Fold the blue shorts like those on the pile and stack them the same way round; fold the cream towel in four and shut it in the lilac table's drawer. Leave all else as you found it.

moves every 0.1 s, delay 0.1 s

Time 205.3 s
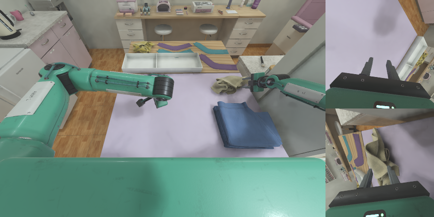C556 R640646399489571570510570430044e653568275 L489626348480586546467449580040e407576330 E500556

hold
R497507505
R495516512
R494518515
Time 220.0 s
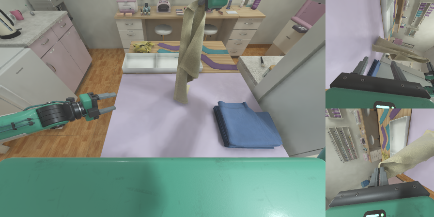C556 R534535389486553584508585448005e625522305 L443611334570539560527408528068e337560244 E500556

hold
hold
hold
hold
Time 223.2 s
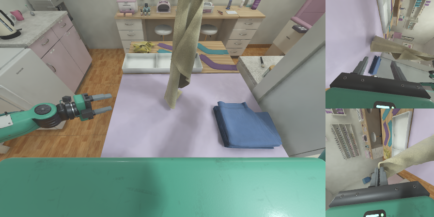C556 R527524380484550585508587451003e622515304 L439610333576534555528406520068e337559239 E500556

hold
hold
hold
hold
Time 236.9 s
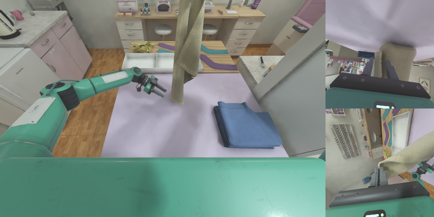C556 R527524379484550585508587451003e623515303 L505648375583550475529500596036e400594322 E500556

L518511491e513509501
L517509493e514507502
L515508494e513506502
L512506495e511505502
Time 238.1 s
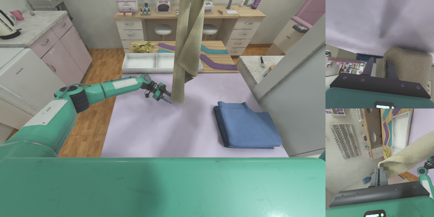C556 R527524379484550585508587451003e622515303 L516655370583550475529500596036e407597323 E500556

L497499500
hold
hold
hold
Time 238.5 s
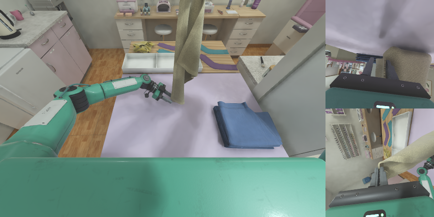C556 R527524379484550585508587451003e622515303 L515656371583550475529500596036e406597323 E500556

hold
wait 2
L501497500500500500490
L501496501500500500479
L501497502
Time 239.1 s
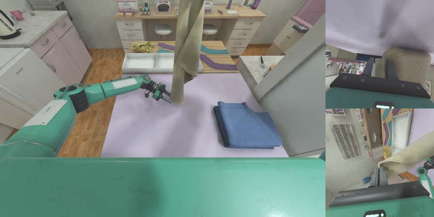C556 R527524379484550585508587451003e622515303 L516655371583550475529500596017e407597323 E500556

L501499503500500500485
L501499503
L501499502
L501499501
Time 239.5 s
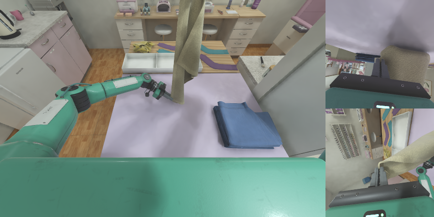C556 R527524379484550585508587451003e622515303 L516655372583550475529500596003e408597324 E500556

hold
hold
hold
hold
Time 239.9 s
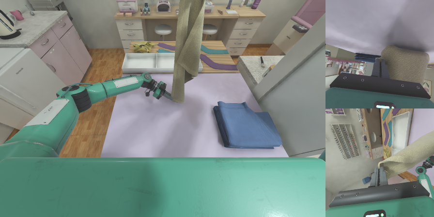C556 R527524379484550585508587451003e622515303 L516655373583550475529500596003e409597324 E500556

hold
hold
hold
hold
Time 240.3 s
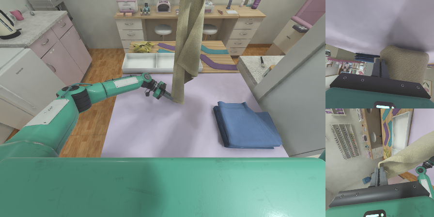C556 R527524379484550585508587451003e622515303 L516655373583550475529500596003e409597324 E500556

hold
hold
hold
hold
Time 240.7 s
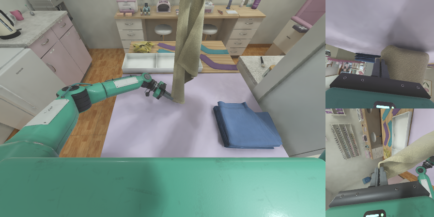C556 R527524379484550585508587451003e622515303 L516655373583550475529500596003e409597324 E500556

hold
hold
hold
hold
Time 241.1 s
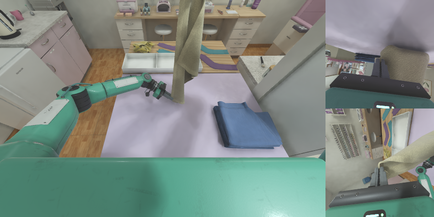C556 R527524379484550585508587451003e622515303 L516655373583550475529500596003e409597324 E500556

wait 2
R504502497498502500500 L486493499501498502500
R509505495495504500500 L473488498502496505500e473484497
R510505494494505500500 L467486498502495506500e470478497
R510505495494505499500 L468487498501496506500e473479496
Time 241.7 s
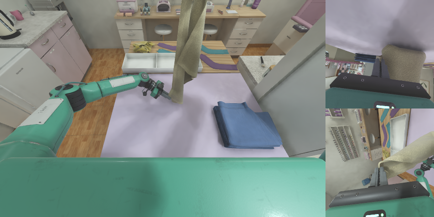C556 R530526378487554583506584446003e623515303 L509652372581555479525500597003e399591322 E500556

R511506496494505499500 L468487499501496506500e474480495
R512507496493505500500 L469487498502496506500e475480494
R511507495493504502500 L473485497502495508500e478476495
R510507493494502504500 L476483496502495510500e482469498
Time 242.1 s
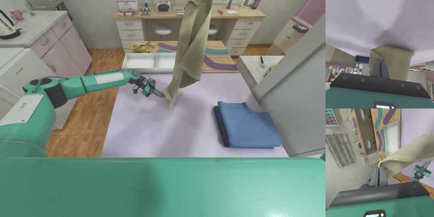C556 R535529377493562578502579438003e624515302 L496647372577562486519499598003e387582320 E500556

R510508493494501505500 L478482496502495510500e485466499
R511509494494500505500 L478481496502495510500
R510509494494500504500 L478481496502495511500
R509509494494500504500 L478482496502495511500
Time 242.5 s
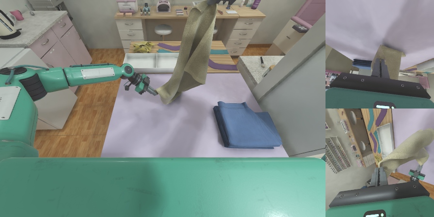C556 R539533375489568573496573431003e629519300 L486639371568573494511499599003e380567318 E500556

R509508494494500504500 L477481496503495511500
R510508493494500504500 L477481496502495511500
R510508493494501505500 L477481496502495511500e493469494
R509509493494501505500 L478481496502496511500e496469495
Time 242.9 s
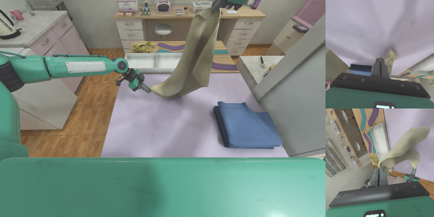C556 R544537373485573566492566425003e633523297 L477631370555583501504497600003e376553316 E500556

R510509494495500504500 L478480496502496511500e496471494
R510508494495500504500 L477480496502495510500e496475493
R510508493494500505500 L477481495503495510500e496476492
R509509493494500505500 L477480495503495511500
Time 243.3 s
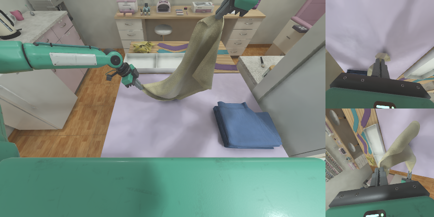C556 R548542371480577560487559420003e637527294 L467623368541591507498493600003e373541312 E500556

R508514492493499504500 L479476494502497511500
R507519491493498504500 L482473492501499511500
R507521491493497504500 L484471492500500511500
R508521491493497504500 L484470492500500511500e504475494
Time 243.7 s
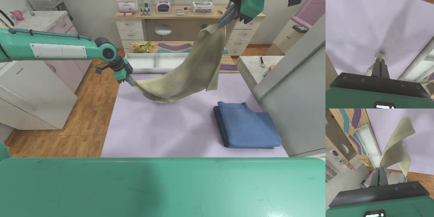C556 R551549368474581552485550415003e641532291 L458613365526596511496490599003e372531308 E500556

R508521490492497504500 L484469491501500511500
R507521490492497504500 L484470491501500511500
R507521490493497504500 L483470491501499511500
R507521491493497504500 L483470492501499511500
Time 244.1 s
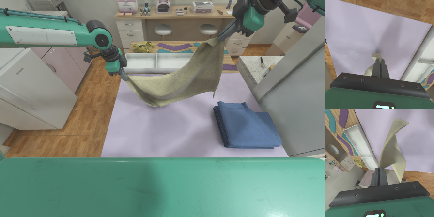C556 R554558365467585541487539409003e645538288 L451600362510599512497488599003e372521304 E500556

R507520490493497504500e507510492 L483470492501500511500e505479492
R507520490493498504500e506509492 L484470491500500511500e505478491
R507521490492498504500e506510493 L484469491501500510500e505480491
R507521490492497505500 L483469491501500511500
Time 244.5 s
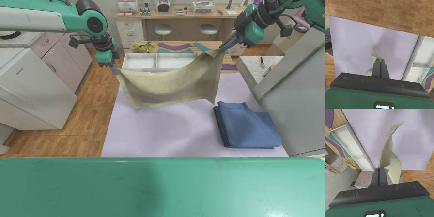C556 R558568361460586531488529405003e648543284 L445587359494599513499487599003e373512299 E500556

R507520491493497505500 L482469492501500511500
R506519491494497504500 L484471492501500510500
R504511494496498502500 L490482494500499506500
hold
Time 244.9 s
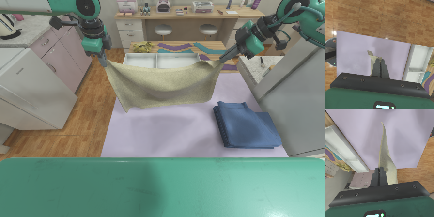C556 R561576358453586521491519402003e651547281 L438575356480597514501486599003e373506295 E500556

L499499500500500501500
L499500500
R499499498
hold
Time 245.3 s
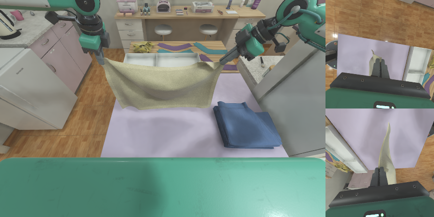C556 R561577358453586520491518402003e651547281 L438575356479597513501487599003e374506295 E500556

hold
L500499498
hold
hold
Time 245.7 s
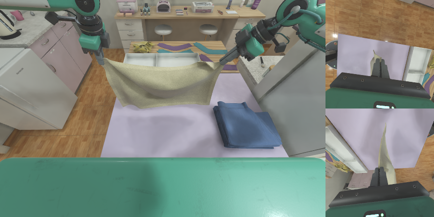C556 R561577357453586520491518402003e651547281 L438575355479597513501486599003e374506295 E500556

hold
hold
hold
hold
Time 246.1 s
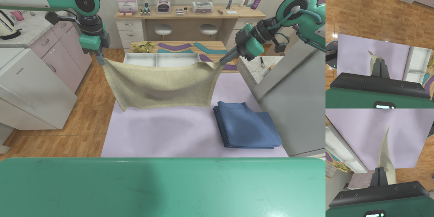C556 R561577357453586520491518402003e651547281 L438575355479597513501486599003e374506295 E500556

hold
hold
hold
hold
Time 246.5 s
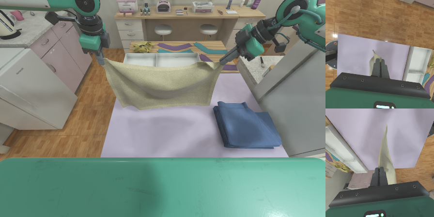C556 R561577357453586520491518402003e651547281 L438575355479597513501486599003e374506295 E500556

hold
hold
hold
hold
